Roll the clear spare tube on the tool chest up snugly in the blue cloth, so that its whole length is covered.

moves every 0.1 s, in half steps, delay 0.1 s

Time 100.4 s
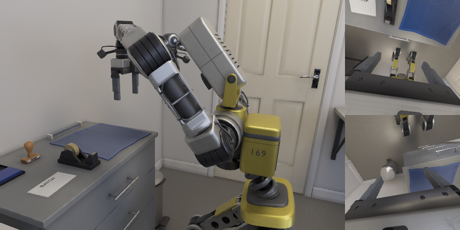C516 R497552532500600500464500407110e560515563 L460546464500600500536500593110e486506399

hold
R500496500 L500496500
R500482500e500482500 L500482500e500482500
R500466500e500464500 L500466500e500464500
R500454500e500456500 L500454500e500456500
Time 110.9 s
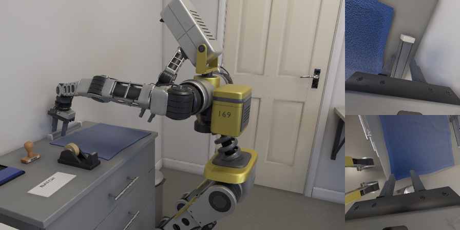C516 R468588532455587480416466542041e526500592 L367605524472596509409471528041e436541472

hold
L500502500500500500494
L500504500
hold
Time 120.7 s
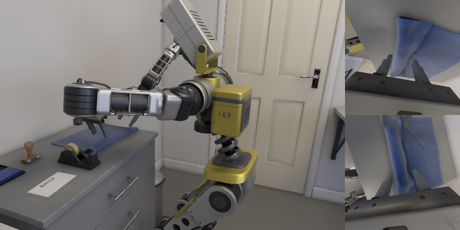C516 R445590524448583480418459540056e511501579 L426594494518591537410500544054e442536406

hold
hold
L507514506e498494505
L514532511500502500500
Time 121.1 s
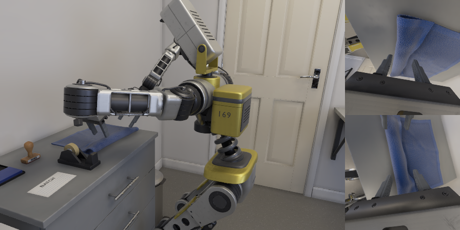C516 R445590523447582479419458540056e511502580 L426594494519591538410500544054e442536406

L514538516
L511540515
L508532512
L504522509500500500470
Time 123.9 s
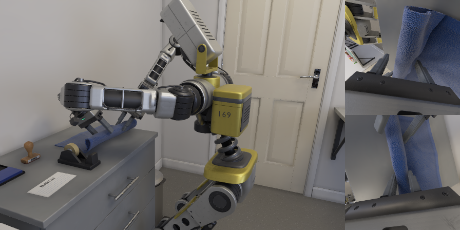C516 R440596521448583479418459539029e505501571 L430596498558580519421548539070e433538426

R500504500480500463500 L498504501518500538500
R504504500474500450500 L496506502523500549500e527482436
R507504497471500443500e476612553 L496504500527500556500
R505506497467498436500 L496506500531500565500
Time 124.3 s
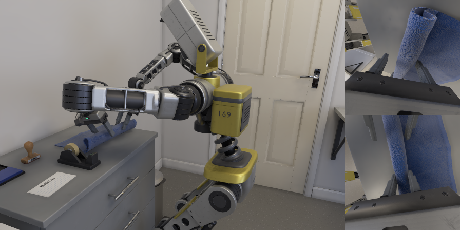C516 R440596521472590467411488545029e503515583 L430596498533589530412518544074e437535415

R505508497464498429500 L496508500535500570490
R505508497467498434500 L499506503533500564500
R504506498473500447500 L499506503528500555500
R502506499478500453500 L499506503525502548492
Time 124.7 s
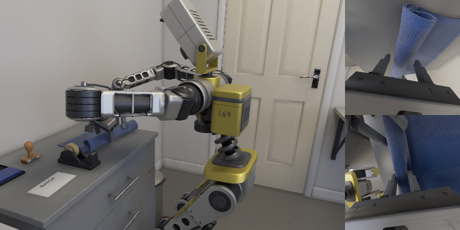C516 R441598521517582445419543539029e495537582 L429598498489585552416464541064e446537400

R502508499479500457500 L498506501520502542500
R502506499485500467500 L498506501515500533468
R501504502492500484500 L498502501509500518500
hold
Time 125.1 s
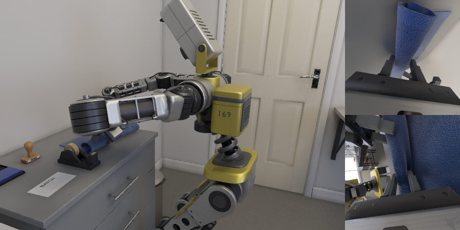C516 R441599520540563433437572530029e489550571 L429599499465568564432434533029e451544393

hold
R501500502504500505527 L496500502497500495493
R499502503510500517500 L497502499491500482504
R499504503515500533536 L499506498485498469500
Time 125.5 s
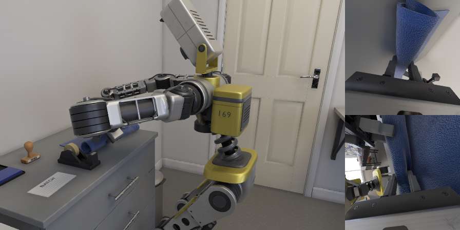C516 R441599520540563433438572531032e489550571 L429599499465568565433434534029e451544393

R499508503521500543500 L502508499479500459500
R498516501525500548500 L500510500475500452500e470482541
R496514502528500555503e534430539 L502508499472500445500e465498548
R495510503534500568500 L505510497467500431500e458506562
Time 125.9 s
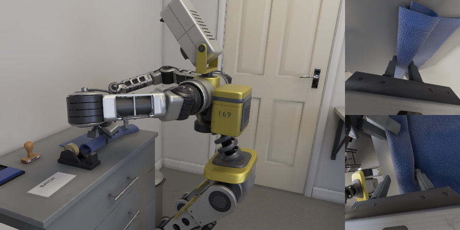C516 R441601521518581444420545539067e494540582 L429601499486584553418461541029e446539400

R495504503533500569500 L508504498467500429500
R499498498526500554500 L507498501473500444500
R499496498521500545500 L504496500479500455500
R496494497520500542500 L504496498480500458500
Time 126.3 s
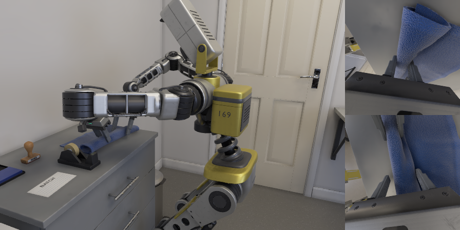C516 R440602521477591465411494544070e501520584 L430602498529590532411513544029e438540413

R497494499517500536490e506412420 L502496499482500462500
R502496499514498529500e505446440 L502496499485500469500
R502498499511498524500 L502496499487500477500
R498498501511500524500 L503496501488500479500
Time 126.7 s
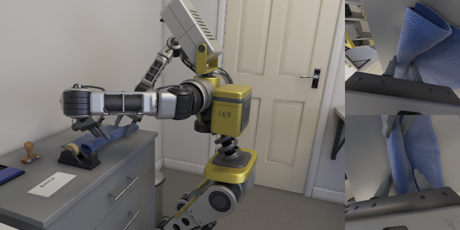C516 R440601521453585477416464540060e503504570 L430601498554582521419543541029e433542424

R496496500511502524500e494546547 L503496501489500476500
R497494499511500524494e494552547 L500496500489500476500
R496492502514500529500 L499496498487500473500
R496492502516500534471 L502494499485500467500
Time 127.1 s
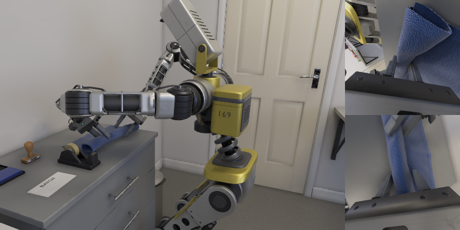C516 R440600521439577484424447537054e502512578 L430600498567573514428559536029e432544431

R497494499512500525500 L502496499488500475500
L500498500493500490527
R500500500497500493500 L500500500503500507500
R500504500489500476491e512474497 L498504501511500524522
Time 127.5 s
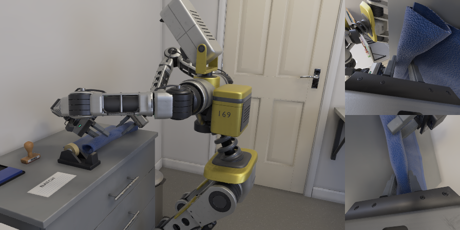C516 R440599521426567490434432532031e500518580 L430599498578562508439573530046e431547438

R500504500485500472500 L497506499515500531500
R502506499485500474500e510460480 L497510499514500529500
R502506499487500473500 L498508501513500527500
R502504499487500473500 L498508501512500525500
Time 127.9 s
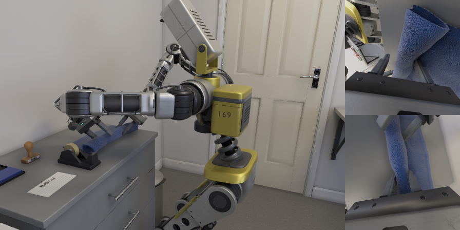C516 R440601521440578483423448538030e502512578 L430600498566574515427558537068e432544430

R500502500488500475500e503474474 L498506501512500525500e510484464
R498502501488500475500e500502504 L498506501513500527500
R499504498484502470500e496548548 L498506501515500533500
R502506499480500463500 L498506501520500537500
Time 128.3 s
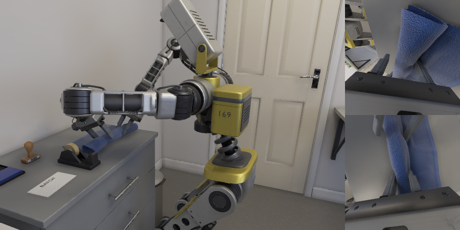C516 R440601521456586475415468541030e503506574 L430601498550584522417538541068e434541423

R504506500481498460500 L498504501521500539500
R506502499479500457500 L497502499521500541500
R505500497473500444500 L497500499526498554500
R504496498466500432500 L496496500533498569491e543498431
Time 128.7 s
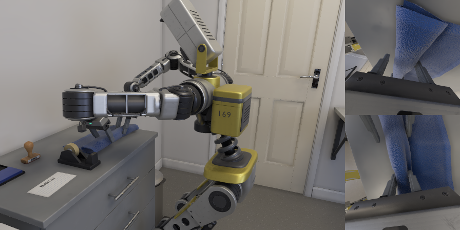C516 R440602521482591463410501545030e501524585 L430602498523591536411505545068e439540411

R505492496464500433500 L496490502533500566500
R505490496470500441500 L499490503530502559500
R505492497476500449500 L499492503525502552494
R504492498479500457500 L498492501521502543500
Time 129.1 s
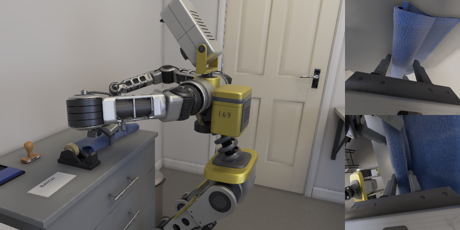C516 R441600521524577441424553538030e493542579 L429601498481580556420454539059e447542397

R503494501485500467500 L498492501517500532472
L498494501
hold
R500500500500498500500
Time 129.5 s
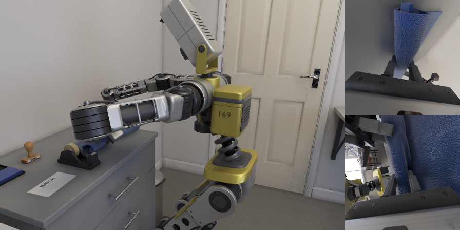C516 R442599520541562433439573530030e489550571 L429599499464566565434432532032e452546393

hold
R500500500 L497500499500500500490
L498500501
hold
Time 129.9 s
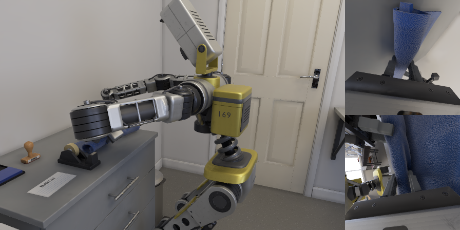C516 R441599521541562433439573530030e488550570 L429599499464567565434432533031e451546393

hold
hold
R500502500507500514526 L500504500492498488504
R499504503515500531538 L499506498485498474500
R497506504520500542500 L500508500479500461500e476468529
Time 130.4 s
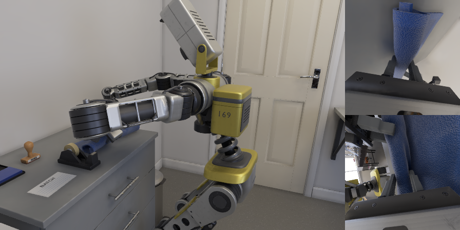C516 R441599520536567435434567533051e489549572 L429600499468571562430438534032e451545393

R496512502525500548500 L502510499475500452500e470472539
R496516502528500555500 L502510499472498445500e466492545
R496512502533500566500e539416535 L505508497468498433500e459506559
R496506502533500571500 L508506498468500427500
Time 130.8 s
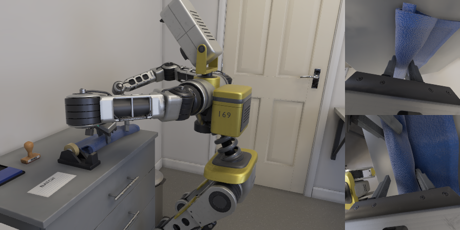C516 R441602521506587451415529543068e496537583 L429602498498589546413476542032e444541401

R497498499528498560500 L507500501474502439500
R499496498522498547500 L504496500478500453500
R496494497520500542500 L504496498479498459500
R497494499518500538492 L502496499482500462500
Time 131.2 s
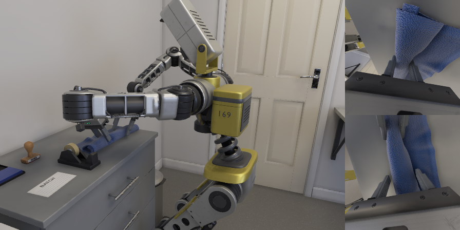C516 R440602521467589470412482543068e502517582 L430602498537588528413523542031e437542415

R502496499514500529500e506430424 L502496499485500469500
R504498500510500522500 L502496499488500475500
R500498500510500522500 L503498501489500476500
R496496500511500524500e494542549 L501498502490500478500
